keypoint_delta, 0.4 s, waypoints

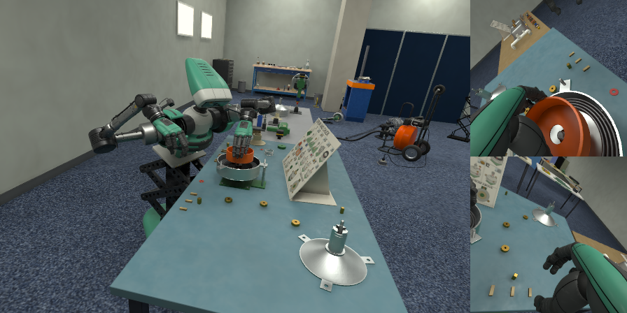R -185 390 980, 18 98 -2, 81 -16 -56, 44, tips 15 17 125, 24 76 125, 6 77 125, -10 40 66, -21 39 60. L 50 440 1179, -1 100 1, 19 -1 98, 96, tips 16 24 117, 21 -108 122, 5 -109 125, -12 -106 122, -28 -101 104. Base. Camera 598, 3 37 93, 100 -8 0

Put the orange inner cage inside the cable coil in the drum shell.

R500500500504499498496500503t500500499i501500500l499500499 L501521499496498505496502505t496496501i500505502m500510501r501505501l500499500 B500500500
